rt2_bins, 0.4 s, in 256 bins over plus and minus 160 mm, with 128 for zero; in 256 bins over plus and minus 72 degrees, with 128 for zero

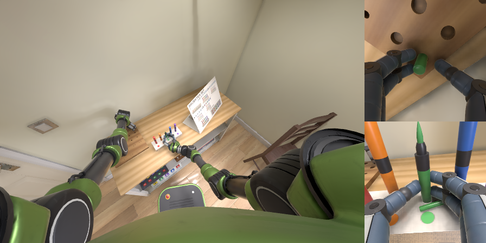R 542 48 65, 88 46 -11, 46 -89 0, 8, tips 0 -13 144, 12 12 146, -12 12 146. L 678 341 32, 1 -15 -99, 47 87 -13, 25, tips 0 21 144, 12 -21 147, -12 -21 147. Base. Camera 100 -12 940, 54 -8 -84, -15 -99 0

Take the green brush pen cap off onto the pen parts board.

0 128 128 128 128 128 128 255 128 128 128 128 128 128 128 128 128 128 128 135 128 128 128 171 128 129 128 128 128 128 128 128 128 128 128 128
